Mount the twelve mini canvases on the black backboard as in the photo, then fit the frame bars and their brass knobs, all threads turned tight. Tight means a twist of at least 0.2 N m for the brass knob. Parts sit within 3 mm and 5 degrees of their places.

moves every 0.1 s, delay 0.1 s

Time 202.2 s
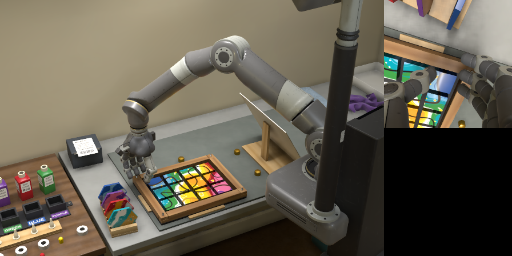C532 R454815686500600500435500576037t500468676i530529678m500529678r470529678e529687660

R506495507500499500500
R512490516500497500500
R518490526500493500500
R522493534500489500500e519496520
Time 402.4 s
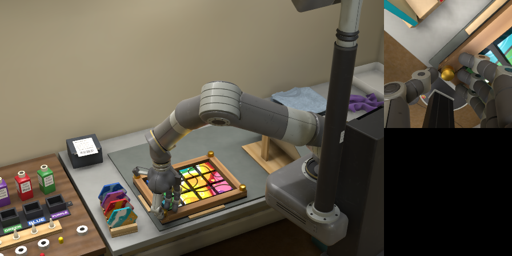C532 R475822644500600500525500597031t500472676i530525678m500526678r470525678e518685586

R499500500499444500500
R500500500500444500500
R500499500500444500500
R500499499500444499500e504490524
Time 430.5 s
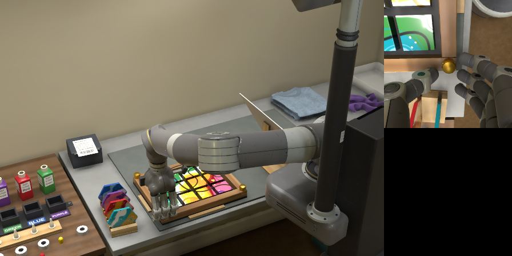C532 R472821643500600500537500407032t500470676i530526678m500526678r470525678e516712564

R500494501t500502500
R500489501500499500500
R498481504500496500500
R496476509500491500500
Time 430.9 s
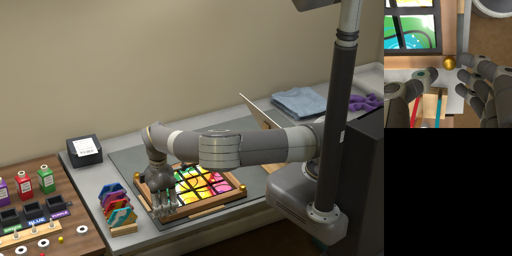C532 R472818643500600500539500408031t500471676i530526678m500526678r470525678e516710564

R493481515500480500500
R491490518500470500500
R491496517500463499500e494487524
R493497515500459499500e496485523
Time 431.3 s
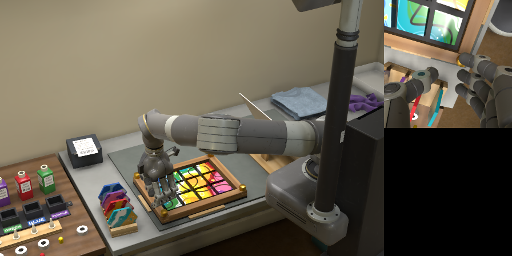C532 R469811649500600500563500422031t500472676i530526678m500526678r470525678e515702571

R494498512500458500500e497484523
R495499511500457501500e498485522
R495499511500457500500
R495498510500458500500
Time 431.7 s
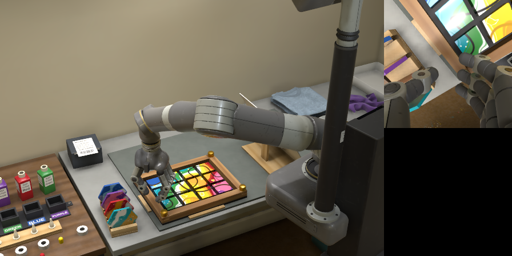C532 R466810655500600500599500485031t500472676i530526678m500526678r470525678e514695582

R495499510500458500500
R495499510500458500500
R496499510500458500500
R495500509499458500500
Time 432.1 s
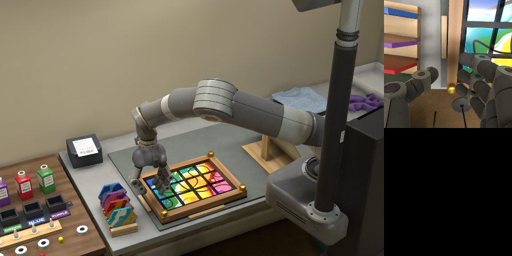C532 R464810659501600500591499542031t500472676i530526678m500526678r470525678e514689592

R495500509499458500500
R496499510500458501500e502491521
R496499510500458501500
R496499510500457500500
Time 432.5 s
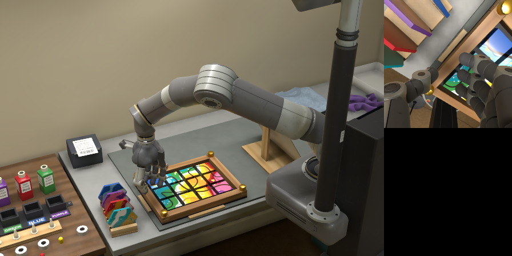C532 R461810664500600500539500592031t500472676i530526678m500526678r470525678e515684603

R495500510500457500500
R495500510500458500500
R495499509500458500500
R496500509500458500500
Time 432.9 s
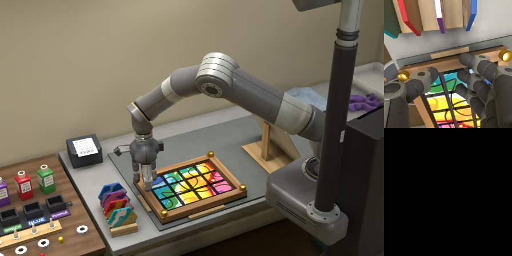C532 R459810669500600500474500596031t500472676i530526678m500526678r470525678e517681613

R496500510500458500500
R495499510499458500500e503500520
R495499510499458500500
R495500509500458500500
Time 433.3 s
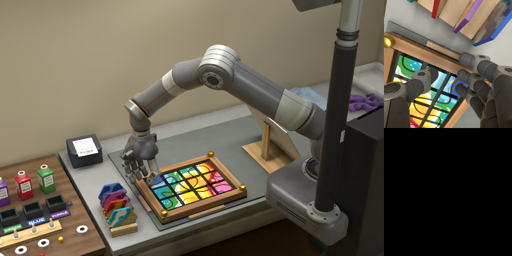C532 R457809673500600500420500560031t500472676i530526678m500526678r470525678e518680623

R495500510500458500500
R496500510500458500500
R496500510500458500500
R496500510500457500500
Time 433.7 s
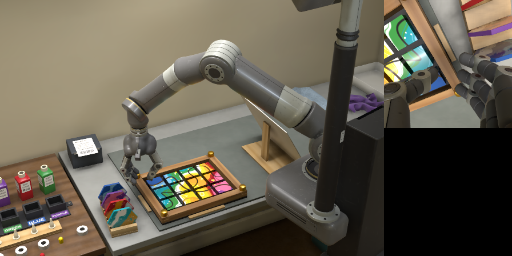C532 R455810677500600500400500498031t500472676i530526678m500526678r470525678e520681633

R495500509500457500500
R495500509500458500500
R495500510500458500500e503506516
R496501510500458500500e503506516
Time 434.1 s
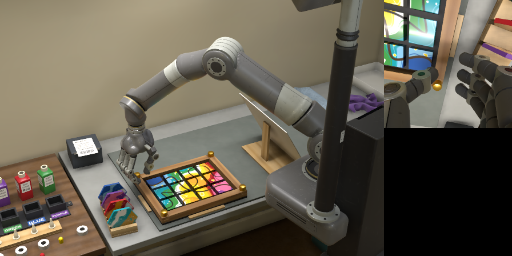C532 R453809682500600500423501437031t500472676i530526678m500526678r470525678e522682642

R496501510499458500500e504507517
R495500510499458500500
R494500511500458500500
R494501512500458500500
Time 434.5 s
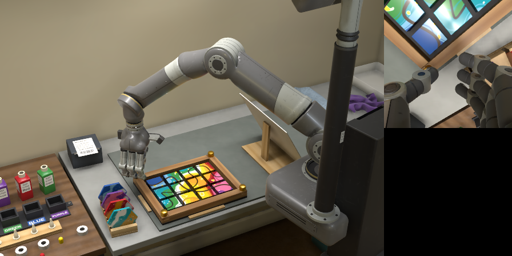C532 R450810686500600500478500403031t500472676i530526678m500526678r470525678e524685649

R493501514500459500500
R493501515500463500500
R492504516500469501500
R492508516500475501500
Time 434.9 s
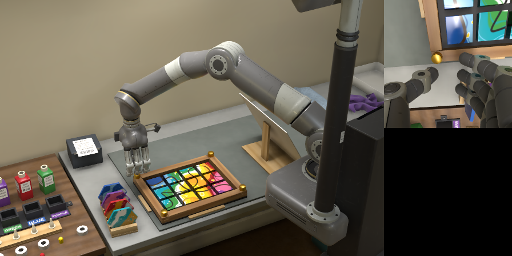C532 R447810692501600500537500407031t500472676i530526678m500526678r470525678e525691657

R495512511500485500500
R498514505500494500500
R499509501
hold
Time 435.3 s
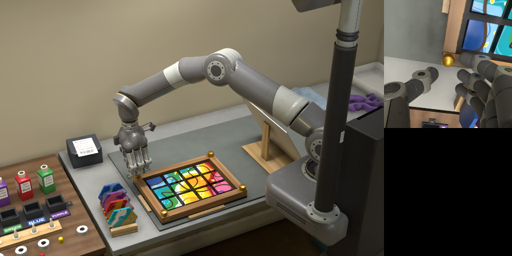C532 R445816697501600500554499416031t500472676i530526678m500526678r470525678e524698661

R500500500
hold
R500501500
R500504500
R501508499
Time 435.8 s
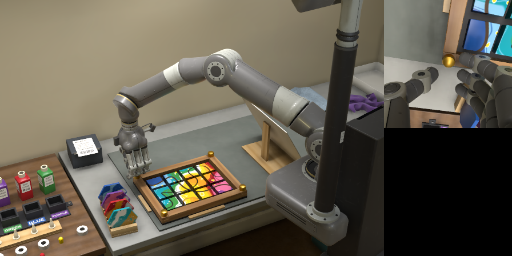C532 R445816697500600500554500416031t500472676i530526678m500526678r470525678e524699661

R501511499
R500511499
R500508500
R500505500
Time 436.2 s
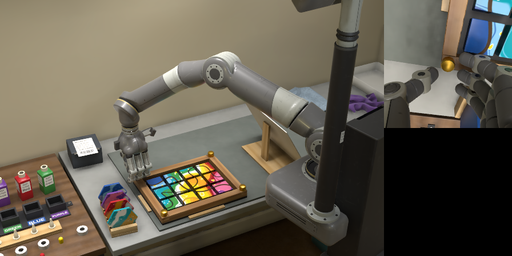C532 R445821696500600500554500416031t500472676i530526678m500526678r470525678e523701662

hold
R500501500
hold
hold
Rt500505500i500496500m500496500r500496500
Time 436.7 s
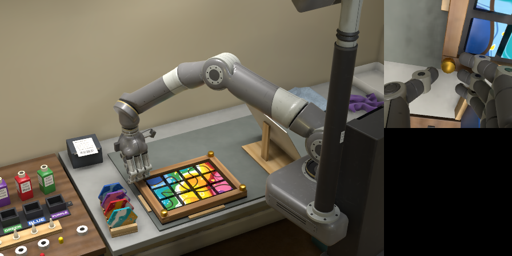C532 R445822696500600500554500416031t500472676i530526678m500526678r470525678e523702662

R501501500t500506500i500495500m500495500r500495500
Rm500495500r500495500
Rt500506500i500495500m500495500r500495500
Rt500506500i500495500m500495500r500495500
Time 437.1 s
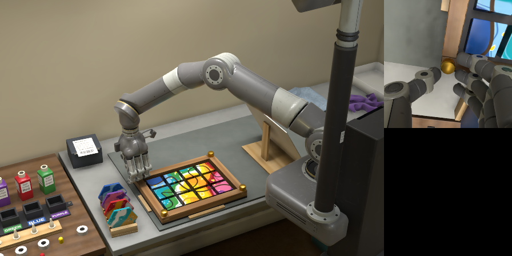C532 R446822696500600500554500416021t500477676i530521678m500521678r470521678e523702662

Rt500506500i500495500m500495500r500495500
Rt500501500i500495500m500495500r500495500
R500500500500501500500i500495500m500499500r500495500
Ri500495500r500495500
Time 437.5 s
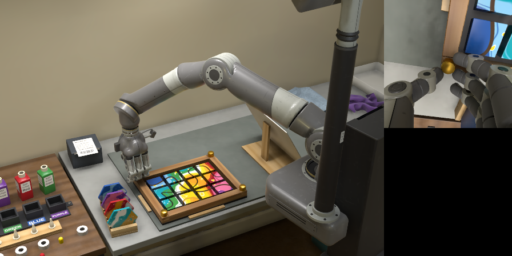C532 R445822696500600500554500416014t500480677i530516678m500517679r470515678e523702662

R500500500500501500500i500495500r500494500
R500501500500503500500i500499500r500494500
R500501501500504500500t500506498i500498499m500496499r500498499
R500501501500506500500t500515494i500494497m500492497r500495497
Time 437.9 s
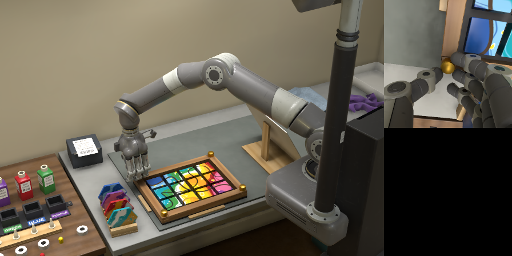C532 R445822696500600500551500414015t500479676i530513678m500517678r470509678e523702662

R500501501500508500500t500523490i500489495m500487495r500492495
R500502501500510500500t500522490i500488495r500492496
R500503501500511500500t500521490i500488495m500488495
R501503501500513500500t500521490i500487495m500487495r500497499
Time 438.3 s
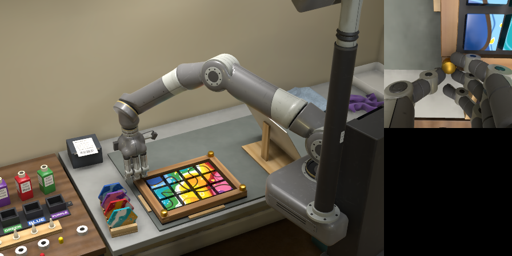C532 R445822697500600500541500409008t500484675i530512678m500516678r470502674e522703661

R501504501500514500500t500520490
R501504501500515500500
R501504501500514500500
R501504500500508500500
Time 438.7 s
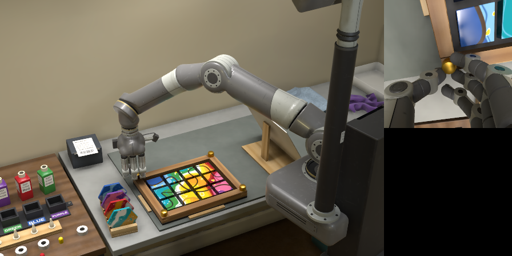C532 R445823698500600500519500402008t500485675i530512677m500516677r470499673e521703660

hold
R501504499500501500500
hold
R502504499500501500500
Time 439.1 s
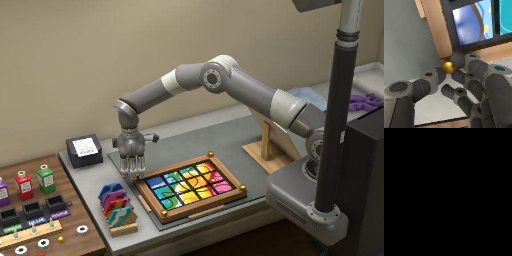C532 R445823698500600500514500401008t500485675i530512677m500516677r470499673e521704660

R502504500500508500500
R501504501500516500500
R502504502500522500500
R502504502500527500500e496500493
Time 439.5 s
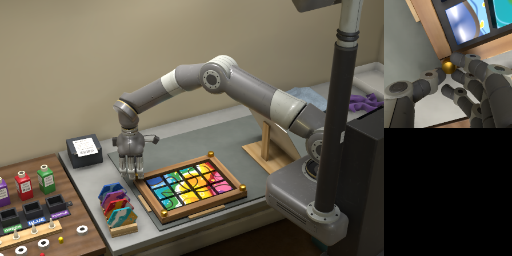C532 R445823698500600500498500400008t500485675i530512677m500516677r470499673e521704659

R502504502500528500500e495501493
R503504502500528500500e497500494
R503504502500529500500
R503504501500528500500
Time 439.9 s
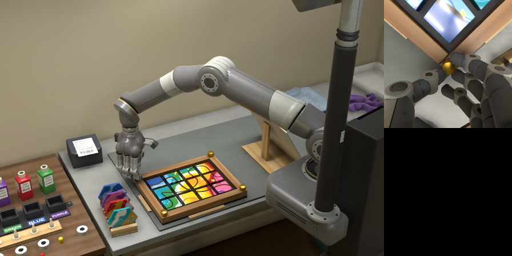C532 R445823700500600500456500410007t500485674i530512677m500516678r470499673e519704657

R503504501500528501500
R503504501500528501500
R503504500500523500500
R503504499500518500500
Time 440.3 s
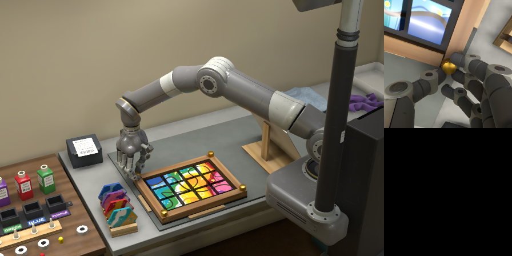C532 R446823701500600500424500435007t500485674i530512677m500516678r470499673e518704655

R502504499500511500500t500518492m500485494
hold
hold
R501502498t500514494i500491497m500488496
R501501498500500500500t500505498i500497499m500496499
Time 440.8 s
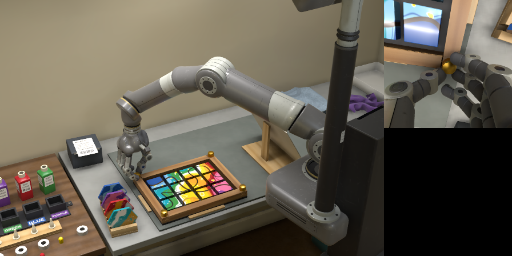C532 R447823701500600500416500445008t500485674i530512677m500516678r470499673e518703654

R500500498500499500500t500499500i500501500m500501500r500501500
R500499498t500498500i500502500m500502500r500502500
R500498498500498500500t500497500i500503500m500503500r500504501
R500497498500497500500t500497500i500504500m500504500r500505501
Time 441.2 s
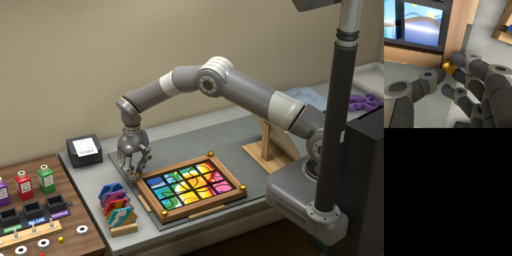C532 R447822701500600500417500444012t500483675i530513678m500518679r470500673e518703654

R501498497500494500500t500489500i500512500m500510499r500518503
R502499496500489500500t500487500m500508499r500519503
R502500496500481500500t500487500i500508500m500504499r500518503
R502500496500472500500t500497501r500511502
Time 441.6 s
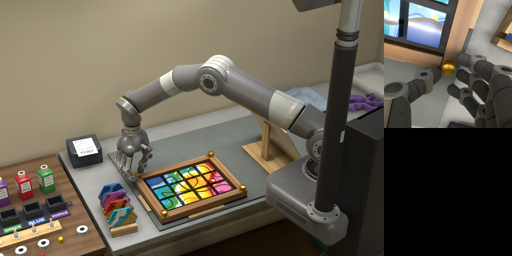C532 R447822700500600500423500436028t500474675i530523678m500526678r470514676e518702654

R501500497500464500500m500499500r500506501
R499499498500458500500t500503501
R497500498500455500500
R496500499500455500500
